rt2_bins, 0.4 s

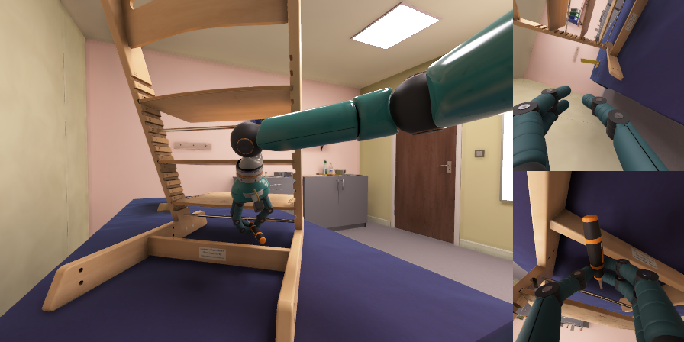R 645 -329 130, 40 -28 -87, 28 94 -17, 10, tips 0 -14 144, 12 14 147, -12 12 146. L 438 207 182, 89 -43 -11, -23 -23 -94, 18, tips 0 -15 144, 12 -47 147, -12 -51 147. Base. Head -32 1. Camera 178 -48 282, 85 -53 -3, -53 -85 0

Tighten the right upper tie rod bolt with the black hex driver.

0 110 174 132 152 136 124 255 128 128 128 128 128 128 128 128 128 128 128 128 128 128 128 220 128 128 128 128 128 128 128 128 128 128 128 128 128 128
